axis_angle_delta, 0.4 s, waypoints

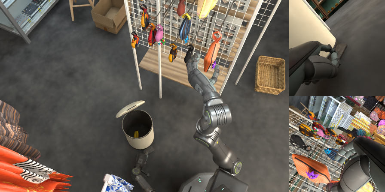R 395 -398 1320, 3 -99 -10, 100 3 1, 66, tips 17 14 148, 25 97 149, 5 97 149, -15 98 145, -33 101 130. L 664 -159 4, 10 -27 -96, -18 94 -29, 0, tips 39 -93 113, 34 -131 145, 6 -48 76, -11 -45 70, -26 -45 65. Camera 299 206 2194, 27 -37 -89, -88 -47 -7

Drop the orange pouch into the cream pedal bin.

right position: 0.2 -3.9 -0.1; rotation: -0.23 0.95 -0.23 0.1; gripper: 6.5; thumb: 0.0 0.0 0.0; index: 0.0 0.0 0.0; middle: 0.0 0.0 0.0; ring: 0.0 0.0 0.0; little: 0.0 0.0 0.0
left position: -0.2 0.4 -0.9; rotation: 0.99 0.11 -0.09 2.2; thumb: 0.0 0.0 0.0; index: -0.1 1.9 0.5; middle: 0.0 0.0 0.0; ring: 0.0 0.0 0.0; little: 0.0 0.0 0.1
